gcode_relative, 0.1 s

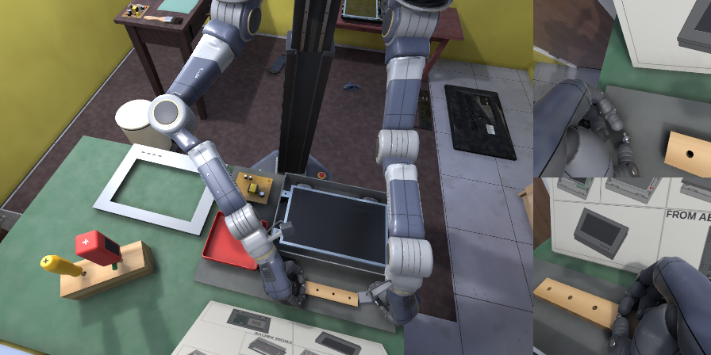R 644 5 858, -1 70 -71, 100 2 0, 0, tips 17 35 106, 19 54 108, 7 43 68, -10 42 60, -22 40 54. L 662 187 852, -22 -16 -96, -78 -57 28, 8, tips 18 -31 107, 18 -63 108, 6 -44 74, -10 -40 66, -22 -39 60. Base. Camera 760 -86 1576, -52 -3 -86, -8 100 1

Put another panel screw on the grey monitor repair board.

T1 G91 G1 X0.1 Y-0.5 Z0.0
